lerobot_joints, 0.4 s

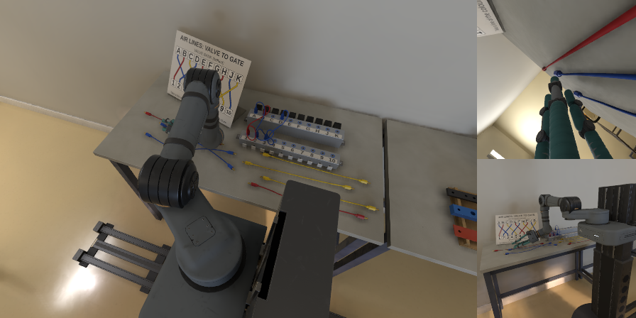R joints 35 46 77 108 94 83 -118, 494 -474 42, 88 -28 -37, -35 12 -93, 29. Torso joints 836. Base. Camera -38 102 799, 19 -54 -82, -95 -32 0
{"j1.pos": 35.0, "j2.pos": 46.5, "j3.pos": 76.6, "j4.pos": 108.1, "j5.pos": 93.9, "j6.pos": 83.3, "j7.pos": -118.1, "grip.pos": 23, "t1.pos": 836.3, "forward.pos": 0.0, "left.pos": 0.0, "turn_left.pos": 0.0}

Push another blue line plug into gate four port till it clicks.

{"j1.pos": 36.6, "j2.pos": 41.0, "j3.pos": 80.3, "j4.pos": 98.4, "j5.pos": 95.2, "j6.pos": 79.1, "j7.pos": -110.9, "grip.pos": 21, "t1.pos": 836.3, "forward.pos": 0.0, "left.pos": 0.0, "turn_left.pos": 0.0}
